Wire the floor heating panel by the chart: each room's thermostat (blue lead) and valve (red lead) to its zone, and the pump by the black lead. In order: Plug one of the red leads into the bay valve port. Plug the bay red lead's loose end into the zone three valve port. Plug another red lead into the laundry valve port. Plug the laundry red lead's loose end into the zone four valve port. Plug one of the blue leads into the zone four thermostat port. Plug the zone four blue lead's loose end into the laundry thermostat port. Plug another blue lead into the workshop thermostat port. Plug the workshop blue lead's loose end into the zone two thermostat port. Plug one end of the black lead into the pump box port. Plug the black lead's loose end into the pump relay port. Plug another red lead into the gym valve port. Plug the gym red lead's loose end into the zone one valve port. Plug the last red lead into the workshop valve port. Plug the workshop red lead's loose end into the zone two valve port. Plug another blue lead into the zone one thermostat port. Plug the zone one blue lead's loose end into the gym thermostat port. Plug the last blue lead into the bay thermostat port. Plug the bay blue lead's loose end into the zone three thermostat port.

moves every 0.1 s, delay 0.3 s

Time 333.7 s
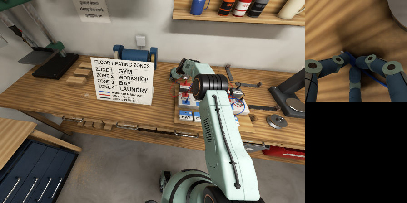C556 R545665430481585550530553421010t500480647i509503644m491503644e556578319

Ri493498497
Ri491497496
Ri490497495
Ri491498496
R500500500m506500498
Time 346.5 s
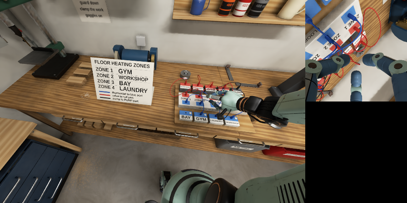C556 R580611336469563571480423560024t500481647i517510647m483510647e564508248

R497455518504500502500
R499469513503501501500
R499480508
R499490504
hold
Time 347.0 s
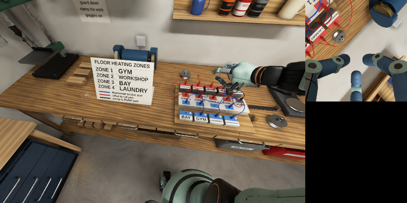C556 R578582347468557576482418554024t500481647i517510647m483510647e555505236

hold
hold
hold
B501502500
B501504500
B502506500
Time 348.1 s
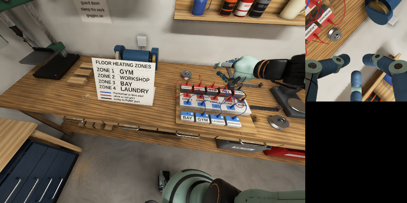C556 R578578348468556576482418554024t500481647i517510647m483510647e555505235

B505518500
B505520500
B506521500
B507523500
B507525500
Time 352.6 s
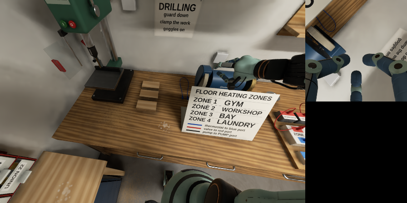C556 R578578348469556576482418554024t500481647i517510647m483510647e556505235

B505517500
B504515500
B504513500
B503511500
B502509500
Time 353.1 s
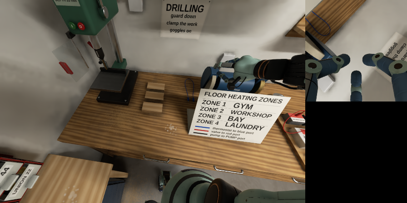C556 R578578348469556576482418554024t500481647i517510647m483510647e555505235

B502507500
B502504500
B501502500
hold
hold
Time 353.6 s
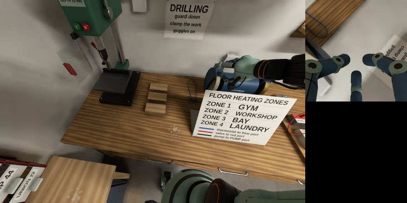C555 R578578348469556576482418554024t500481647i517510647m483510647e555505235

hold
hold
R498504503496500499500
R495509505491500497500
R490516510484499495500
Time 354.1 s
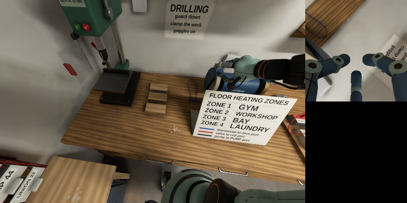C556 R578578348469556576482418554024t500481647i517510647m483510647e554505235

R485523514477499493500
R481530520470498490500
R478536524465498488500
R480541525462499487500
R483544525463499487500
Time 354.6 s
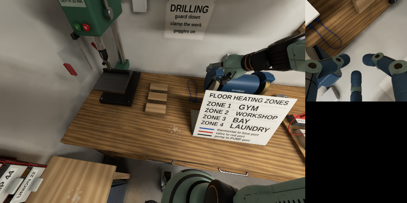C555 R573587353473578556475438574024t500480647i517510647m483510647e557506241

R490548525466499487500
R497551525471499488500
R506555524476499488500
R513558523479499488500
R516557521483500490500
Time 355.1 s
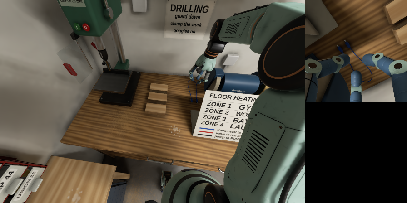C556 R565611364494600494466504594024t500480647i517510647m483510647e560522280

R515554518487500492500
R512545513491500494500
R507534509494500495500
R504523505
R502513502
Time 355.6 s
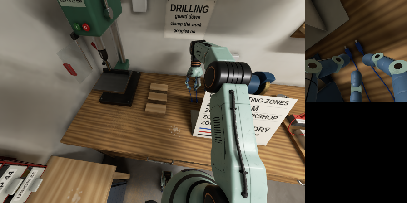C556 R573641374512591461470541586024t500480647i517510647m483510647e560561312

R501504500500500500500
hold
hold
hold
Rt500493500
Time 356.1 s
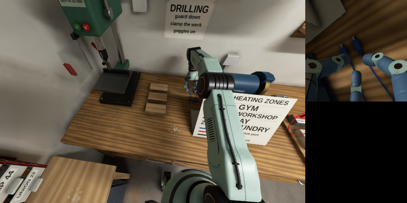C556 R574649376515589457471546584024t500480647i517510647m483510647e560576318

hold
hold
hold
hold
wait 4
R501506497
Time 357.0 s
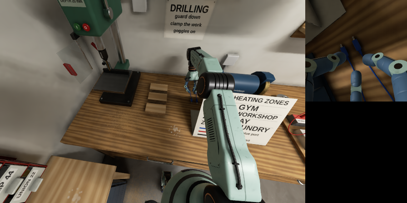C556 R574649376514589457471545584028t500474647i517510647m483510647e560576318

R502512494
R504518490500501500500
R505522489
R504523490500501500500
R502521493
R501516497
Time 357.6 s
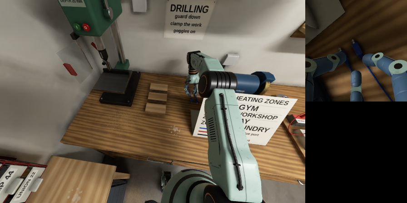C556 R576655373514589457472546585028t500474647i517510647m483510647e560574317

R501512499
R501507500
R500505499
hold
hold
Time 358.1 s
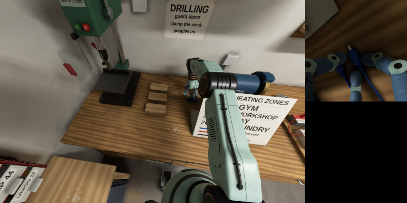C556 R576664371514589457473546585027t500474647i517509646m483509646e561575318

Ri501503501
Ri502503501m499503501
Ri491497501m509497501
Ri485493493m515493493
Rm513494494
R501502500i495498497m506499497
Ri496500499m506502499
Rm507501499
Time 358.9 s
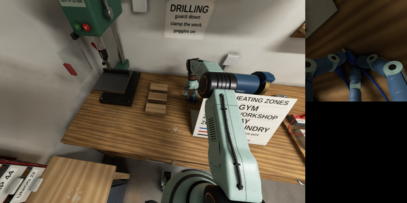C556 R576665370514589457473545585014t500474647i509503644m491503644e561575317

Ri494499498
hold
hold
hold
R500495500
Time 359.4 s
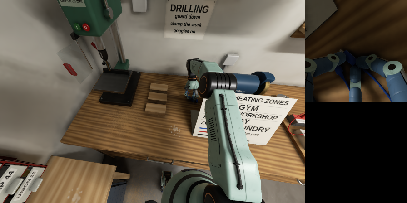C556 R577665370514589457473546585014t500473647i509503644m492503644e561576318

R500488500
R500481500
R500477500
R500485500
hold
R500500500
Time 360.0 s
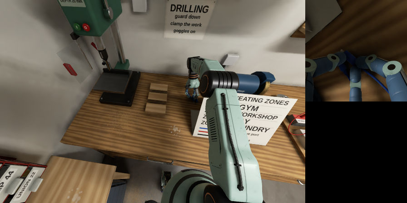C556 R577660370514589457473545585014t500473647i509503644m492504645e561573317

hold
Rt500506500i493498497m507499497
Ri491497496m509498496
Ri490496496m510497496
Ri490496495m510496495
Rm510496495
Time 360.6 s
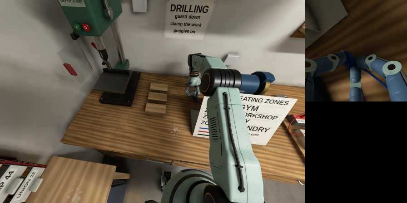C556 R577656370514589457473546585013t500475647i509503644m492503645e561571316

Ri491499496m509497495
hold
Ri490500496
hold
Ri491501496
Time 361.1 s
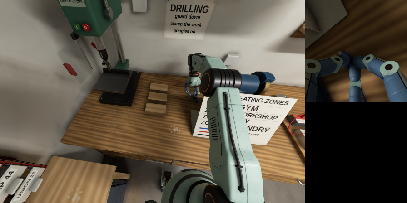C556 R577656370514589457473546585007t500479647i508500644m494502644e561571316

hold
hold
Rt500507500i486497491m512495491
Rm513494491
Rm513495491
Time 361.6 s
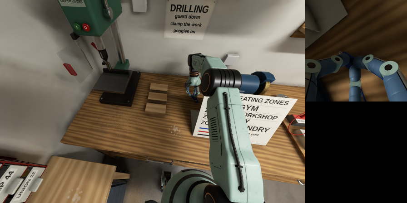C556 R577656370514589457473546585007t500479647i508500644m494502645e561571316

Rt500503500
Rt500504499
Rt500505499i487500493
Rt500506498
hold
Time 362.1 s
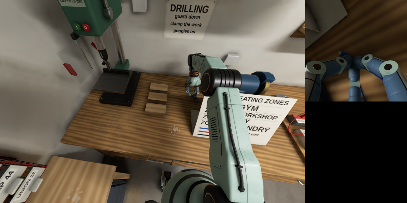C556 R577656370514589457473546585003t500485647i507498643m493501644e561571316

hold
Rt500499500
Rt500491500
hold
hold
hold
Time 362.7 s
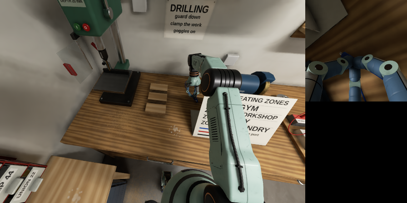C556 R577656370514589457473546585002t500487647i507498643m493501644e561571316

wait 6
Rt500508500i485498491m513495491
Ri485498490m514495490
hold
hold
hold
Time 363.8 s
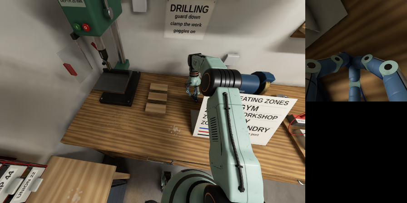C556 R577656370514589457473546585007t500480647i507497642m493501644e561571316

hold
hold
hold
hold
Rt500495499i514511506m488510504
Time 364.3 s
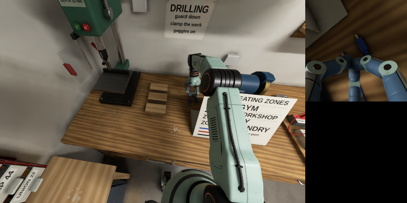C556 R577656370514589457473546585002t500485648i504496640m495500643e561571316

Ri515511506m487510504
Ri514511506
Ri506507503
hold
Ri499502500m500501500
Rm501500500
R499496503
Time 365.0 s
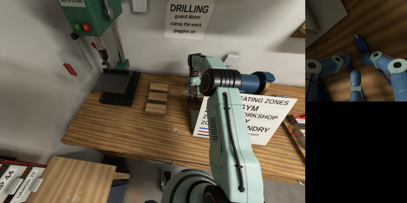C556 R577656370514589457473546585024t500480647i518508646m483509646e561571316

R498492507
R497489510
R496487512
R497487511
R498490508500501500500
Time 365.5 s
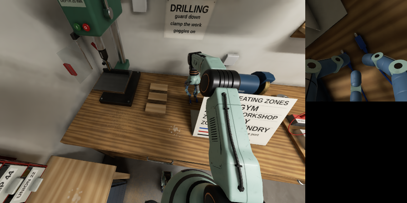C556 R576654372514589457473546585024t500480647i517509646m483510647e561572317

R499495504
hold
hold
Rt500494500
hold
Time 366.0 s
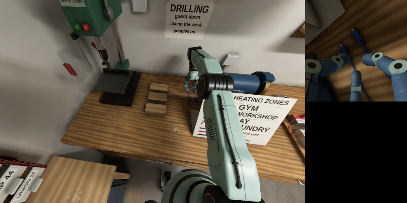C556 R575649376513589457473545585024t500480647i517510646m483510647e560578318

hold
hold
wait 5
R499505496500499500500
R498510491500498500500
R497517484500497500500
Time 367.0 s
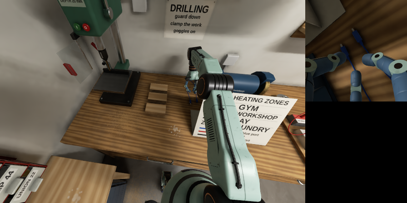C556 R575649376513589457473545585027t500474647i517510646m483510646e560578318

R497522480500497500500
R497523482500497500500
R498521488
R499517495
R500513498
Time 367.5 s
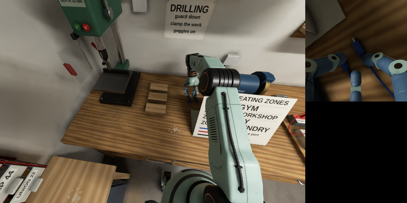C556 R574657369516589457470546584027t500474647i517510646m483510646e559570316

R501508500
R501504500
Rm499502501
R500503499i500502501
hold
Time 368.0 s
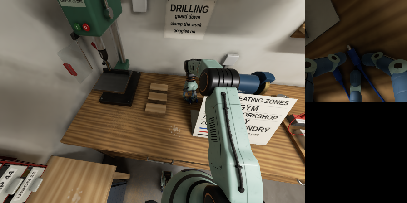C556 R573664367516589457469546583026t500474647i517508646m484508646e559570316

hold
Ri487494495m514493494
Ri486494494m515493493
R501502499500500500500i489495495m512494494
Ri493497497m507497496
R500500500i492498497m507499497
Ri491498497m508498497
Ri492498496m509499496
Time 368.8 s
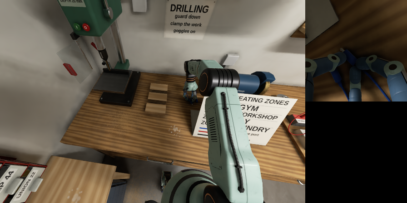C556 R573665367516589457469545583012t500474647i508503643m493502642e559570316

Ri492498496
hold
hold
R500494500
R500488500
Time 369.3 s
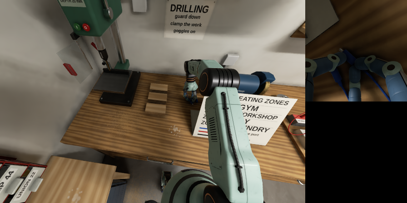C556 R573665367516589458469545584011t500474646i507502643m493501642e559570316

R500481500
R500478500
R500484500
hold
hold
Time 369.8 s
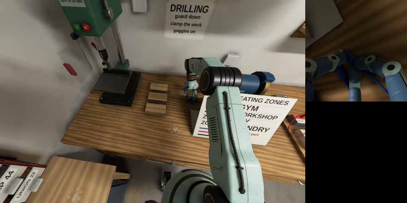C556 R573660367516589458469545584011t500474646i507502643m493501642e559567315

hold
Rt500505500
hold
hold
Rt500502500
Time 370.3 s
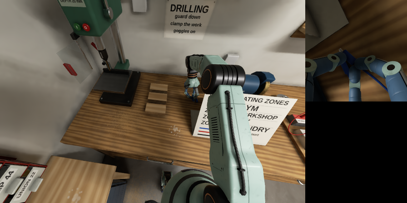C556 R573656367516589458469545584011t500474647i507502643m493501642e559565314

Rt500503500
hold
hold
hold
hold
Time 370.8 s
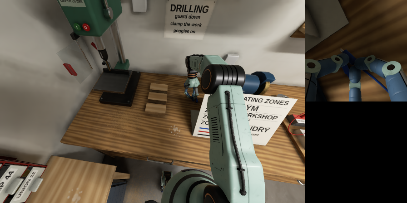C556 R573656367516589458469545584007t500480647i507502643m493502642e559565314

Rt500510500i485493489m515493489
Rt500513499
Rt500513500
Rt500516496i484495489m516494489
Rt500514494
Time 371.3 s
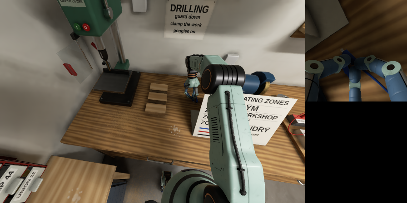C556 R573656367516589458469545584004t500484648i507501642m493501642e559565314

Rt500510493i484494489
Rt500501495
hold
hold
Rt500498501
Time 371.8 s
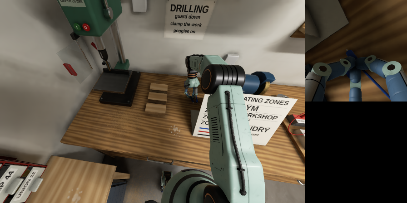C556 R573656367516589458469545584000t500491647i507502643m493503643e559565314

Rt500497502
Rt500498503
Rm516496489
R500499500t500501501i484497490
R499496499500499500500t500504499
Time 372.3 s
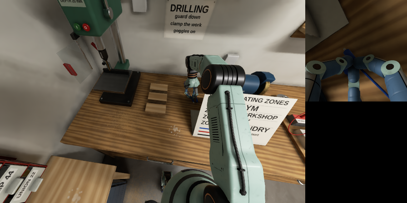C556 R573656367516589458469545584003t500485647i507499642m493499642e559565314

R497492498501499501500
R493484495502497501500
R488476492504495502500
R482469487506492504500
R477463483507490505500
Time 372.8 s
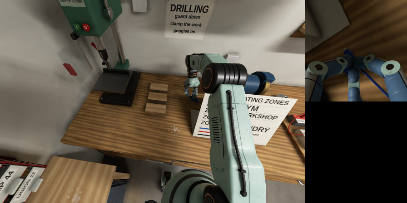C556 R572654366516590459467544584004t500485648i507500642m493500642e559563313

R473459480508488506500
R471459478508487507500
R470459478508487507500
R470458478507488508500
R470458478507488508500
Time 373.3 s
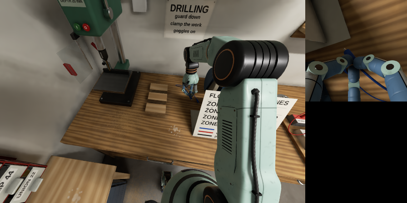C556 R561635359515595474449530581004t500485648i507500642m493500642e554539300

R470458479506487509500
R471458479506487509500
R471459479506488509500
R471459479505488510500
R471459479504487510500
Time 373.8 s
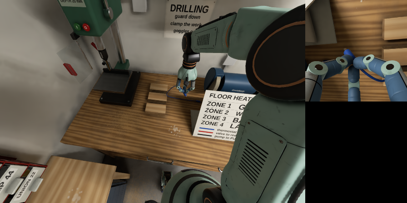C556 R544613347505599490428511568004t500485648i507500642m493500642e550519276

R471459480504487511500
R471459480503487511500
R471460480503488511500
R470459480503488511500
R470458480502487511500
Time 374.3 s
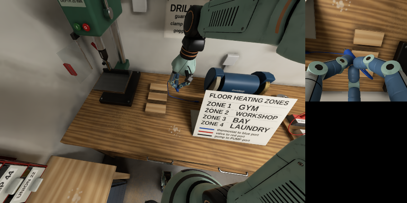C556 R528590336488599500414490549004t500485648i507500642m493500642e551509255

R470458480501487512500
R471459481501488512500
R472461482500489511500
R476466484500490510500
R480473488500491508500
